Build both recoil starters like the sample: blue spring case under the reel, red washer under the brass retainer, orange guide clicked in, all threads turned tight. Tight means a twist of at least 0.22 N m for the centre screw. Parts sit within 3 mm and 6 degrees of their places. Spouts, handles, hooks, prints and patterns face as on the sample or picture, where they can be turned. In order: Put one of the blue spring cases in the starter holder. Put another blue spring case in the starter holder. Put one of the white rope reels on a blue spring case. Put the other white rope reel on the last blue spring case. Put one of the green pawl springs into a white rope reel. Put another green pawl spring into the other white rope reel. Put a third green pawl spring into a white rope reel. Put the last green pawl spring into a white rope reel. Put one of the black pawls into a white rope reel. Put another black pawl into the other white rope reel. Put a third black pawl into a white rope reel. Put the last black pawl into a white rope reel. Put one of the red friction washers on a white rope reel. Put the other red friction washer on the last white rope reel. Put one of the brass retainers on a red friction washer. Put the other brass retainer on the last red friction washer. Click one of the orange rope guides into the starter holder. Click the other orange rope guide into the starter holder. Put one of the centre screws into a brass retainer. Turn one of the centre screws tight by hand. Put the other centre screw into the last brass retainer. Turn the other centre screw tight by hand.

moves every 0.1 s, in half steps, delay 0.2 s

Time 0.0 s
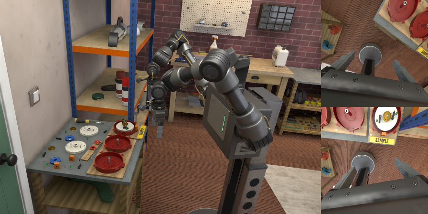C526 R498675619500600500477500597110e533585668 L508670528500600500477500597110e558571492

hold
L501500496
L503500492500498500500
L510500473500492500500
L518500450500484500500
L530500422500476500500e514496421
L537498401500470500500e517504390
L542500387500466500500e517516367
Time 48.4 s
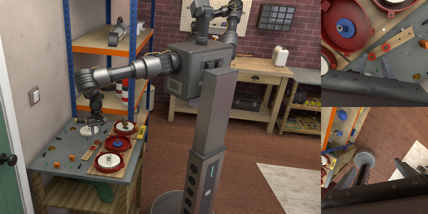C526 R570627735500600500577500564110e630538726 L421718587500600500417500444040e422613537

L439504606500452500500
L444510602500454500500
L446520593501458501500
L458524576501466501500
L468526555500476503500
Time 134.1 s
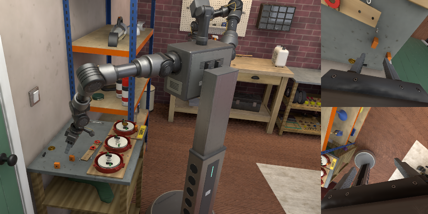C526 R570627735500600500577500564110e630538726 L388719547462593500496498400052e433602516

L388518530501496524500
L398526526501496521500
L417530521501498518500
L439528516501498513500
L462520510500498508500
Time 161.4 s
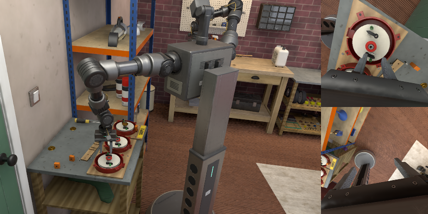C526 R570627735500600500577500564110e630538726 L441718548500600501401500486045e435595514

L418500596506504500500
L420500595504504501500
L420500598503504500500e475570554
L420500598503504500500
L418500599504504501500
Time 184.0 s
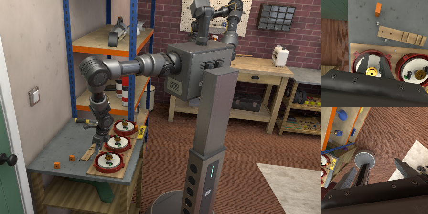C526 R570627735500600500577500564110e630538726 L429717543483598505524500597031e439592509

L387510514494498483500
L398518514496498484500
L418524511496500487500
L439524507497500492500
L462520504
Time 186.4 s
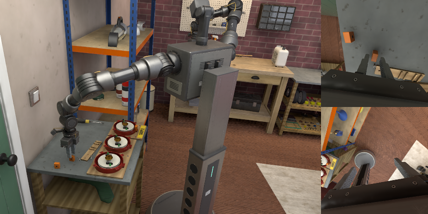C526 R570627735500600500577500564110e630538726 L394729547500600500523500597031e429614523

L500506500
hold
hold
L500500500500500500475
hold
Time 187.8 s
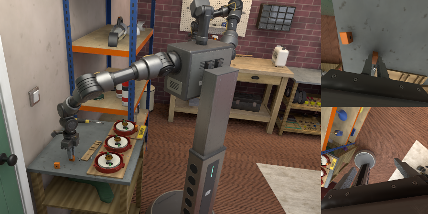C526 R570627735500600500577500564110e630538726 L394732547500600500523500597015e429615525

L538448496500520500500
L566432490500538500500
L592424487500554500500
L615430484500564500500
L623444484500570497500
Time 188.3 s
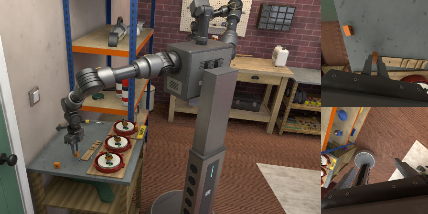C526 R570627735500600500577500564110e629538726 L403721546499600500540500591015e431607519

L626468484500572497500
L624486486501574499500
L626498484501572499500
L626500484500572500500e514484489
L624502483500570500500e511490489
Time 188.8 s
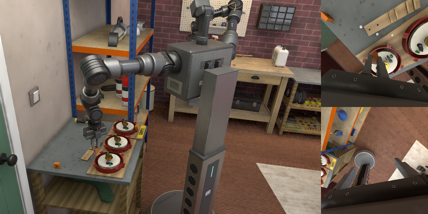C526 R570627735500600500577500564110e629538726 L432712543500600500584500554015e439590509

L617504484500566500500
L603510487500558497500
L585518491500550497500
L557520494500536500500
L537518494500522500500
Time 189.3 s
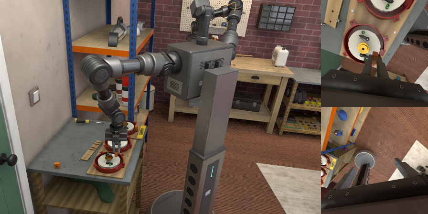C526 R570627735500600500577500564110e630538726 L459713539500600500600500504015e441589508

L518512496500510500500
L507506499
L503502500500502500500
hold
hold
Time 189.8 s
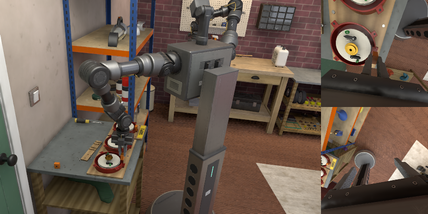C526 R570627735500600500577500564110e630538726 L466716538500600500599500490015e439594509

hold
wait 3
L500502500
L500506500
L500512500
L500518500500498500500
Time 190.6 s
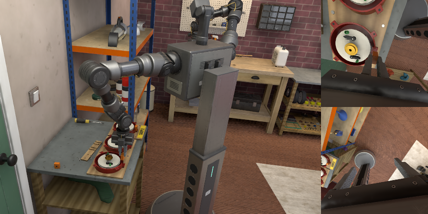C526 R570627735500600500577500564110e630538726 L466716538500600500599500489015e439594509

L499522501
L500520500
L501516501
L500512500
L500508500
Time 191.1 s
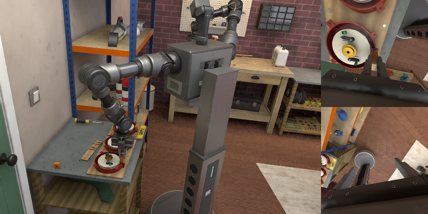C526 R570627735500600500577500564110e630538726 L466721538500600500600500490015e438598510

hold
hold
hold
L500502500499500499500
L500504500497500497500
L500510503494500492500
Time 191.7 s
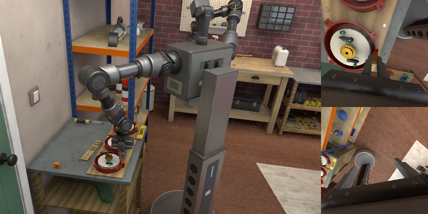C526 R570627735500600500577500564110e630538726 L466722538500600500600500490015e437600511

L501514501491500489500
L500516500491500489500
L499512499494500492500
L500508500
L500504500499500499500
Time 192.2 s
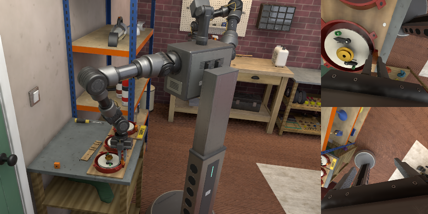C526 R570627735500600500577500564110e630538726 L466725538507600495599492490015e436603512

L499502501
L496500504
L496502504
hold
L499504501501500501500
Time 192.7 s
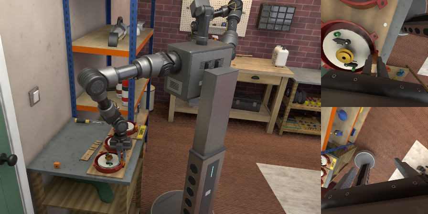C526 R570627735500600500577500564110e630538726 L465726539508599494599491490015e436604513

L499502501504500504500
L501504501507500510500
L503504500510500513500
L503504497509500511500
L500504497507500507500
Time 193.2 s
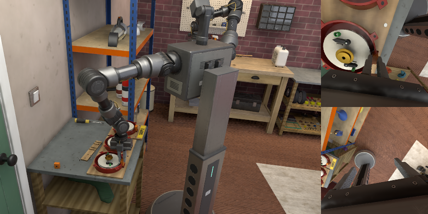C526 R570627735500600500577500564110e630538726 L465726539505600496599495490015e436604513

L500504497
hold
hold
L500508500
L500510500
L500514500
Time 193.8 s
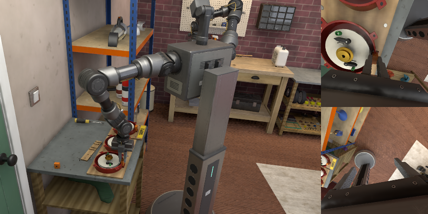C526 R570627735500600500577500564110e630538726 L466726539500600500600500490015e436604512

L500516500
hold
hold
hold
L500512500
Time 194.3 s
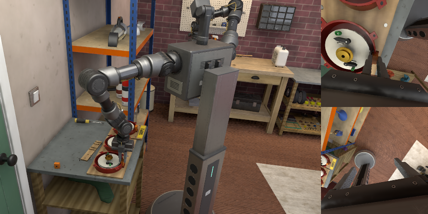C526 R571628736500600500577500564110e630538726 L466727538500600500600500490015e436604512

L500506500
L500502500
L500496500
hold
hold
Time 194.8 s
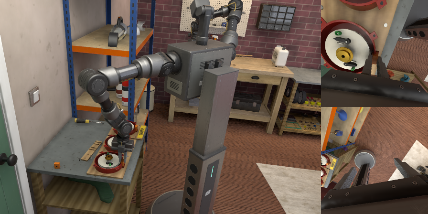C526 R570627735500600500577500564110e630538726 L466727538500600500600500490015e436604512

hold
L500496500500500500510
hold
hold
hold
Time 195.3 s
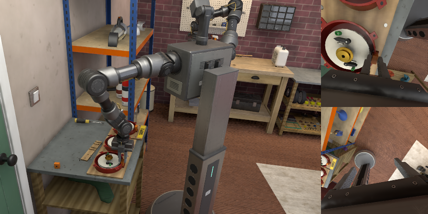C526 R570627735500600500577500564110e630538726 L466726538500600500600500490024e436604512

hold
L500494500
L499486499
L487470499
L475458497500500500517
L443460494503498500500
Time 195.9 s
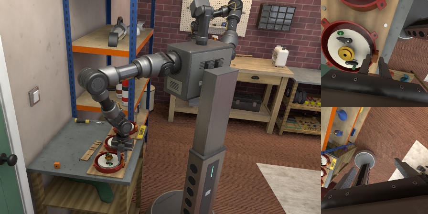C526 R570627735500600500577500564110e630538726 L465724538500600500600500490025e436603512

L417472493506498500500
L392488489506496500500
L380496488506496500500
L374500488506496500500
L374500488506496500500e501504499
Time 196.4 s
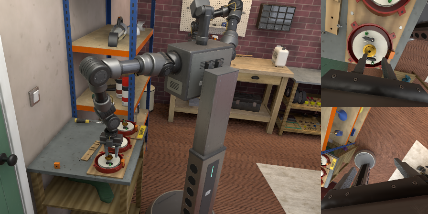C526 R570627735500600500577500564110e630538726 L448718537500600503600500492042e439591509

L376500489506496500500e500512497
L376498489506496500500e494520503
L377498488506496500500
L377502488504496501500
L376502489504496501500
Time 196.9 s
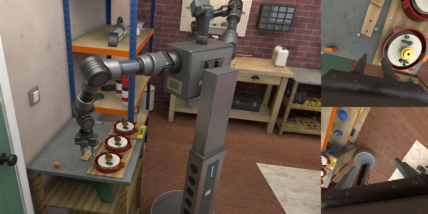C526 R570627735500600500577500564110e629537727 L418717534501600508600500495042e440591509

L378502489506496500500
L387506489506496500500
L401514489
L424520492501498501500
L446520494501498501500
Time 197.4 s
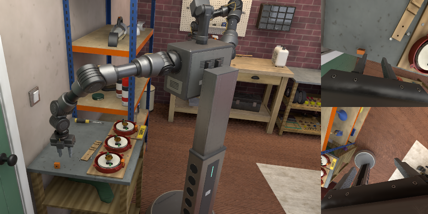C526 R570627735500600500577500564110e629537727 L390718531501599513600499498042e434601515

L470514496
L484508496
L496504499
hold
L500500500
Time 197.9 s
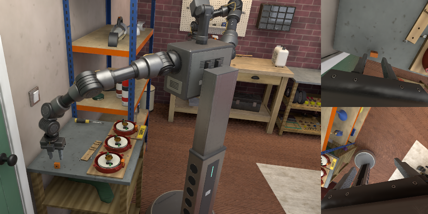C526 R570627735500600500577500564110e629537727 L380722530500599514600500499042e430611523

hold
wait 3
L500502500500498500500
L501508501
L501518501500498500500
L501524501500498500500
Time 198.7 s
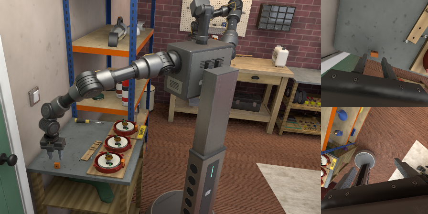C526 R570627735500600500577500564110e629537727 L380722530500599514600500500042e430612523

L500528500
L500528500500498500500
L500526500
L500520500
L501514499
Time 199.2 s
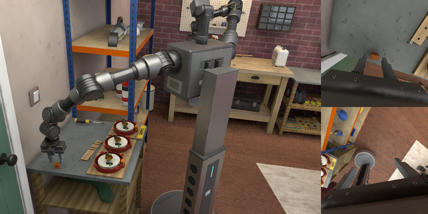C526 R570627735500600500577500564110e629537727 L380728530500599514600500501042e429616525

L501510501
L500506500
hold
hold
hold
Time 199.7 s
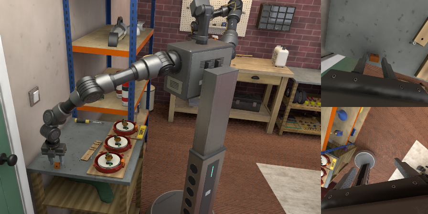C526 R570627735500600500577500564110e629537727 L380731530500599514600500501042e429619527

L500500500500500500471
hold
hold
hold
hold
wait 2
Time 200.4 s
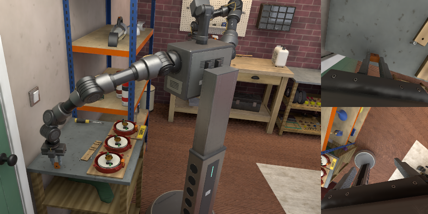C526 R570627735500600500577500564110e629537727 L380731530500599514600500501026e429619527

hold
L500494500
L504486501500502500500
L517466508500508500500
L533448518500518500500
L558432535500530500500
L581428547500542500500
L598438558501552499500
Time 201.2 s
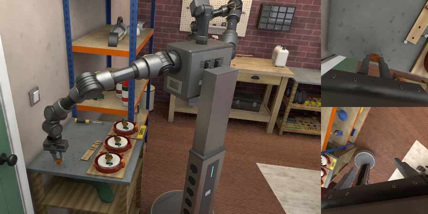C526 R570627735500600500577500564110e629537727 L384724532501599514600500494026e430613523

L606456563501556499500
L610476565501558499500
L610492565501558499500
L609500563500560497500
L610502565500560497500
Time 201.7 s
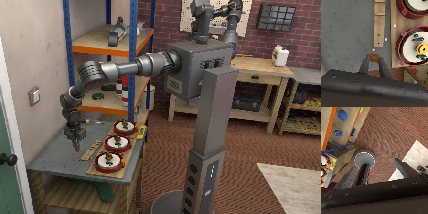C526 R570627735500600500577500564110e629537727 L407713546506599512588501453026e435597513

L609500563500558500500
L610500565500558500500
L610500565500558500500
L609500566500558497500
L606500563500558497500
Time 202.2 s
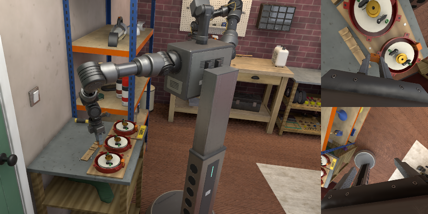C526 R570627735500600500577500564110e629537727 L433713561511599508556500417026e435598514

L606500563501558499500
L605500562500556500500
L598500558500550500500
L581504549500542500500
L562510537500534500500e482568575
